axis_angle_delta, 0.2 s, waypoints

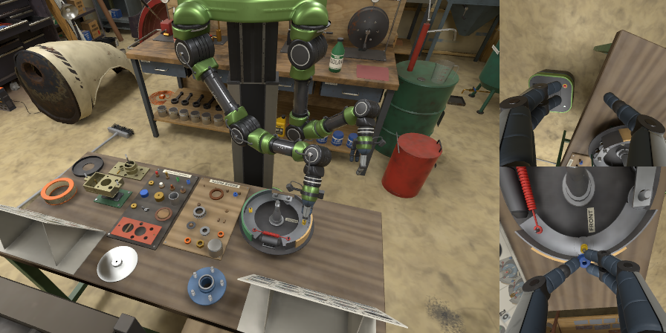R 542 230 131, 0 0 -100, -97 24 0, 7, tips 0 -12 145, 12 11 147, -12 12 146. L 306 454 168, 1 -1 -100, 100 0 1, 61, tips 0 40 145, 12 -39 147, -12 -39 147. Base. Camera 1226 71 998, -73 -5 -68, -6 100 -1

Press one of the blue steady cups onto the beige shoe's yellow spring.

right position: 0.0 0.0 -0.5; rotation: -0.14 0.99 0.00 1.2; gripper: 0.0; thumb: 0.0 0.8 -0.3; index: 0.0 -0.7 -0.3; middle: 0.0 -0.6 -0.3
left position: 0.0 0.0 0.0; gripper: 6.2; thumb: 0.0 0.0 0.0; index: 0.0 0.0 0.0; middle: 0.0 -0.1 0.0
base: 0.0 0.0 0.0
